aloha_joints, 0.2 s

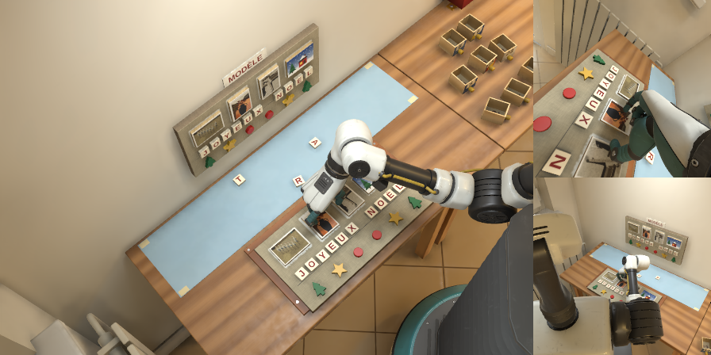R joints 23 3 94 27 -92 -41, 511 -177 40, -6 -4 -100, 67 74 -7, 38, tips 16 10 116, 15 83 117, 7 44 68, -10 42 59, -22 41 53. Torso joints 371. Base. Camera 454 399 1298, 15 -45 -88, -98 -16 -8
[0.399, 0.045, 1.639, 0.464, -1.608, -0.720, 0.40, 0.016, 0.010, 0.116, 0.015, 0.083, 0.117, 0.007, 0.044, 0.068, -0.010, 0.042, 0.059, -0.022, 0.041, 0.053, 0.371, 0.000, 0.000, 0.000]

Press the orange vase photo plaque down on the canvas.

[0.375, 0.080, 1.664, 0.499, -1.610, -0.715, 0.42, 0.016, 0.010, 0.116, 0.015, 0.084, 0.117, 0.006, 0.044, 0.073, -0.010, 0.041, 0.063, -0.021, 0.040, 0.056, 0.371, 0.000, 0.000, 0.000]
